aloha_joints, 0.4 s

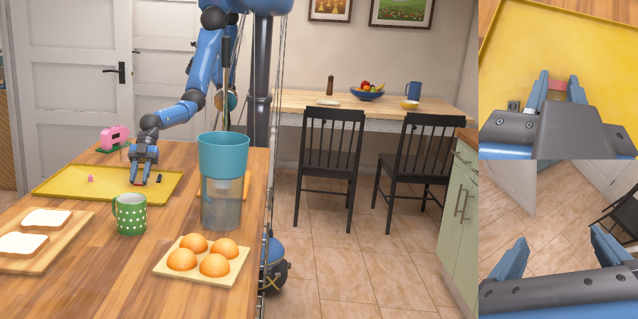R joints 55 -9 143 0 -87 152, 311 -540 202, 43 -60 -67, -54 -77 34, 94. L joints 73 23 69 -19 -47 26, 219 855 23, -2 74 -67, 100 3 0, 31. Torso joints 765. Base. Camera -237 2289 599, 8 -95 -32, -99 -10 5
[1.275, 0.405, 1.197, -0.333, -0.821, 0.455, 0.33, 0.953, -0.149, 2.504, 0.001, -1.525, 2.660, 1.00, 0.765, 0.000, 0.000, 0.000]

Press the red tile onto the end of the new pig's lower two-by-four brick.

[1.258, 0.365, 1.352, -0.310, -0.932, 0.418, 0.00, 0.955, -0.148, 2.502, 0.003, -1.525, 2.659, 1.00, 0.765, 0.000, 0.000, 0.000]
